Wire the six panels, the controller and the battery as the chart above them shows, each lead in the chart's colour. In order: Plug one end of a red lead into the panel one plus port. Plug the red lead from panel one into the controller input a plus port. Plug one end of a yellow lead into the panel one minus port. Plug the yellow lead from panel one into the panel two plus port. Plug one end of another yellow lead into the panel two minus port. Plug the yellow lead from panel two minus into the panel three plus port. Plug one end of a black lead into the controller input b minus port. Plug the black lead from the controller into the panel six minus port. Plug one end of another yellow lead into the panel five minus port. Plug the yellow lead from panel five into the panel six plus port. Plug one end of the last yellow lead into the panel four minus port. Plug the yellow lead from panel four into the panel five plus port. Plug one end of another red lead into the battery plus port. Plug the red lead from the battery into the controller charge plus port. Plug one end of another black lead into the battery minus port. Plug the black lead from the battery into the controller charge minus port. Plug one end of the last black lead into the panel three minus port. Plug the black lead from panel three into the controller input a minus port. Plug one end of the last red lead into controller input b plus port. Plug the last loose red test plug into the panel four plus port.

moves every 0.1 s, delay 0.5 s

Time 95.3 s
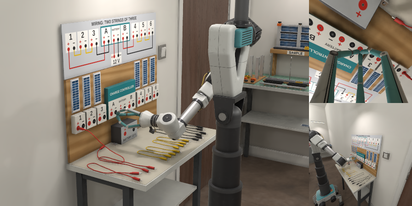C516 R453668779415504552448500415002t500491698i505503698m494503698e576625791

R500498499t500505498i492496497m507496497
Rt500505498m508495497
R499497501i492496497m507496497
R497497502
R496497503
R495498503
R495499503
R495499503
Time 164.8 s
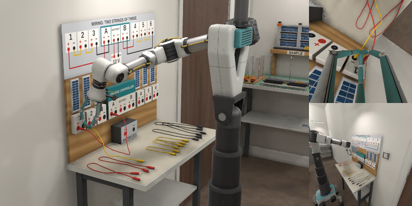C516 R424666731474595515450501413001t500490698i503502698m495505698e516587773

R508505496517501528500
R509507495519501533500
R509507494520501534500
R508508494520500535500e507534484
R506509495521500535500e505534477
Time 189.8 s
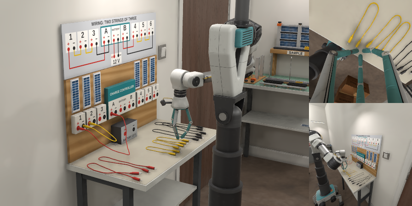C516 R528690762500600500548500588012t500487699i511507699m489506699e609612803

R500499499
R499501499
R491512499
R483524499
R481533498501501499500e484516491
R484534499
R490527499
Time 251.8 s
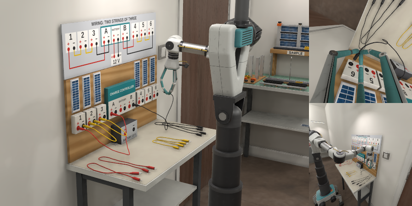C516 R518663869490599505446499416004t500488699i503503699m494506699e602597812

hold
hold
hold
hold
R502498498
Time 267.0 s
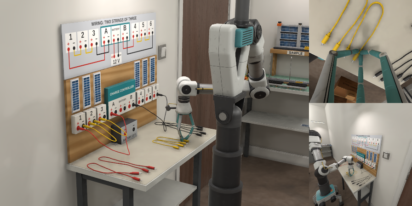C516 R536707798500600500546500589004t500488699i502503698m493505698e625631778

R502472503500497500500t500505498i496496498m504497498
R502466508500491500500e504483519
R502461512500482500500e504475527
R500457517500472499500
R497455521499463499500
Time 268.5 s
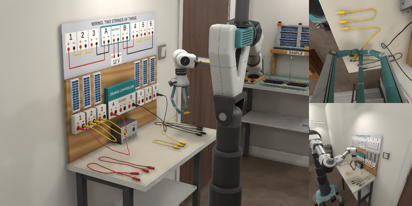C516 R533673813503600501465500594004t500488699i502503698m492505698e621610800

R485486525502454500500t500505499i496496498m504496499
R485488525502453500500
R484489525503453500500
R484492526503453500500t500507498i495495498m505496498
R483494526503454501500
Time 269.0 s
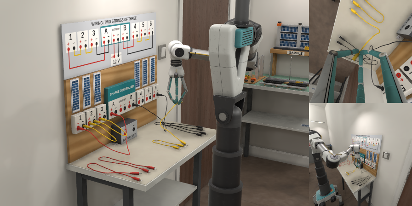C516 R528663825503600504414500551003t500488699i502503698m493505698e615602807

R483497526502454501500
R481500526502454501500
R480504526502453501500
R479509525502456501500
R479514523502462502500
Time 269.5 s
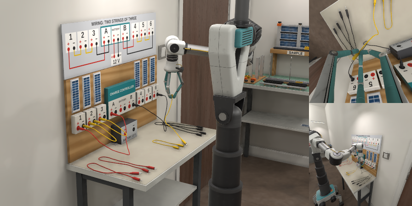C516 R520659837499600508401500484004t500488699i502503698m493505699e610598810

R481516519502473502500
R484518514501484501500
R488514509
hold
hold
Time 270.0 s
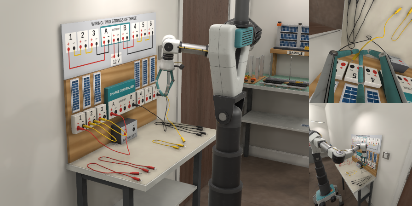C516 R512660849492599507434500425004t500488699i502503699m493505699e603596812

hold
hold
hold
R499501500501498500500
R497502501501495500500
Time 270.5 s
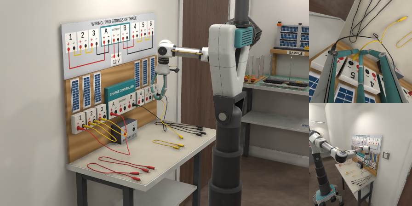C516 R505667855490599505454500411004t500488699i502503699m493505699e596598811

R496502501
R495500502
R495498501
R496498501
R497498501
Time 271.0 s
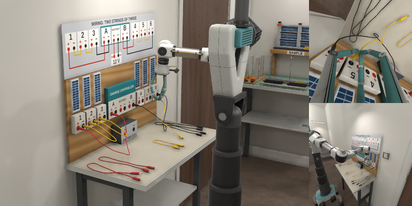C516 R505667855489599506455500411004t500488699i502503699m493505699e596599811

R497499500
R497498500
hold
hold
R500498499500500501500t500508497i493495496m507495497
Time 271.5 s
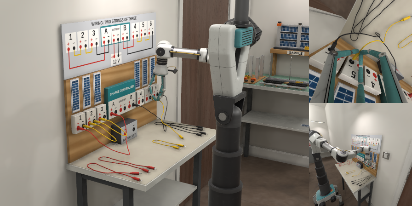C516 R503668856489599506458501409004t500488699i502503699m493505699e593599811

Rt500509497i492494496m508494497
Ri491494496
hold
R500497499501500502500t500513496i486490493m513491494
R500496499503500507500t500518493i480487489m519487490
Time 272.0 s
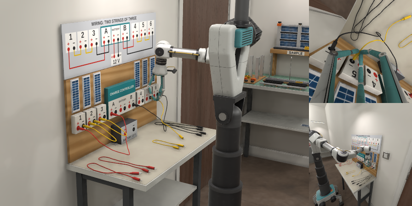C516 R502668857489599506458501409004t500488699i503503699m493505699e592599811

R500495500505500511500
R499494500506500512500i480487489
R497494501505500511500t500511497i484490493m513490494
R494495502504500508500i483490492
R495497500t500512496i482489491m514489493
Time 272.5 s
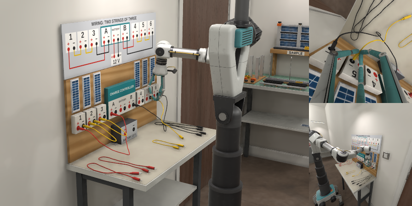C516 R502668857488599506458500409003t500489699i503503699m494505699e593599811

R498497498t500513495i480488490m516488492
R499497498501499503500t500511496i482490491m514489493
R500498498502499504500t500505499i492495496m506494497
R501498498503500508500t500498501i503502500m497499501
R502499497506500513500t500495502i507504501m494501502
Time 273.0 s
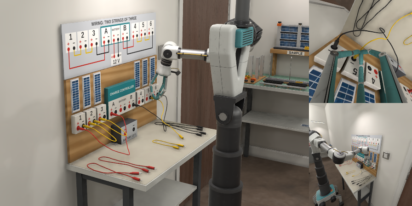C516 R502667858475596512458500409000t500493698i503502699m496505698e603599811

R504501498509501519500t500495502i507504501m495502501
R505503498512502525500t500494502e556484491
R506505496514503529500t500496501e558487486
R506504494515502531500e552502479
R504504491514502531500t500501499e543531465
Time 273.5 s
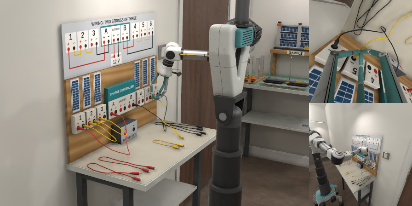C516 R502667857470594514458500409000t500492698i503502699m494504698e607598810

R503505491515502530500e534562446
R505506493515503530500e521588425
R508508496516503530500t500501500
R509509498517504530500t500502500
R507511498517505529500
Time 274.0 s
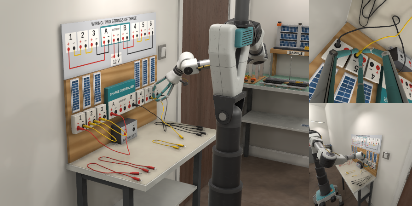C516 R501667859441575531454501411014t500486700i511507700m489506699e629595806

R505511498516505525500
R503510497513504521500
R501505498509503513500
R500502499504502507500t500502500i497498500m502499500
Rt500505500i495497500m504497500
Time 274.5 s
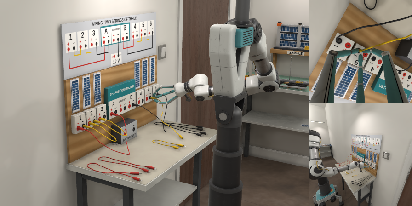C516 R501667858417535544452499412012t500487699i511507700m489506699e636627777

hold
Rt500499500i500499499m504497500
Rt500499500m504498500
Rt500504499i494496498m503498499
Rt500510497i488493496m508495496
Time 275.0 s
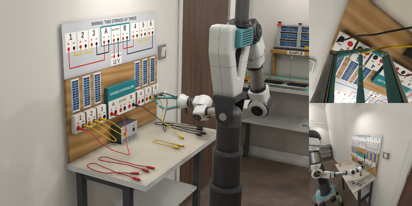C516 R502668858415504552448500414011t500489699i510506700m490506699e621647752

hold
hold
R499498500
R498497501
R497497502
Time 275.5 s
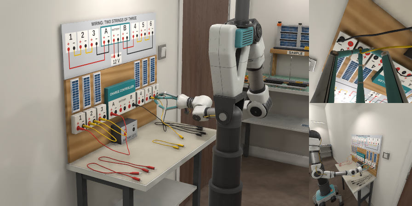C516 R502668858415503552448500415005t500490700i509505700m494503700e621647752

R496497502
R494497503
R492498503
R490498504
R489498505
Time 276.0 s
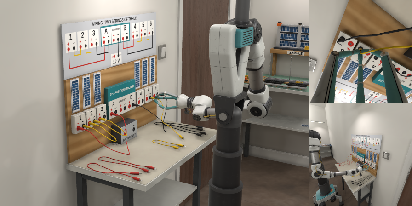C516 R502668858415503552448500415002t500492699i508505700m495502698e621647752

R487497506
R487498507
R488498507
R486499508
hold
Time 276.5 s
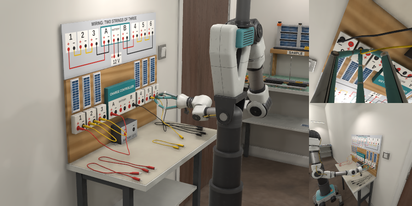C516 R501668859415503552448500415002t500492699i507506699m495502698e620647753

hold
hold
R493499503
R498500499
R501500498
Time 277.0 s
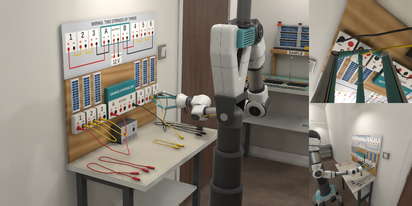C516 R500668859415503552448500415002t500493698i507507699m494503697e619647754

R502500497m507496498
R503500497t500503499i495495498m504499499
R504500496t500496500i502499499m497503500
R506498495t500492500i507502500m492505501
R508496494499500499500t500492501i508502500m492506501
R509490493496502494500m494504501
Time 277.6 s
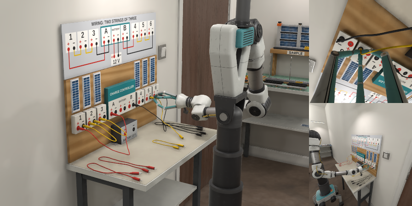C516 R501668859415503552448500415002t500492699i507506699m494502698e619647753

R509486491492505487500i502501500m498501500
R508481487488512482500
R509480483484520479500
R509481481481527479500
R510483481479530480500
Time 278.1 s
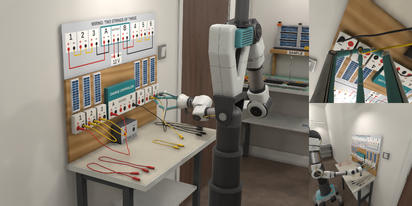C516 R502668858415504552448499415016t500485699i512507699m488507699e622647752

R510486481477532481500
R509489481476533483500
R508491482474534486500
R508493482473535488500
R508495483472535491500
